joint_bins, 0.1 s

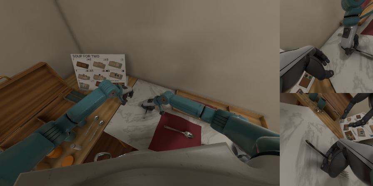R joints 35 31 -62 82 61 -42 -27, 435 -108 841, 0 0 -100, 47 88 0, 0, tips 17 36 106, 19 55 108, 6 45 64. L joints 39 19 -54 95 31 -66 15, 473 23 962, 0 0 -100, -77 64 0, 28, tips 15 -25 124, 21 -68 125, 4 -68 125. Torso joints 444. Base. Camera 104 -9 1493, 60 -8 -79, -13 -99 0

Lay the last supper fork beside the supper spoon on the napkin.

124 128 129 134 116 127 142 0 128 128 128 128 128 128 128 128 128 128 128 128 128 128 128 128 73 128 128 128 128 128 128 128 128 128 128 128 128 128
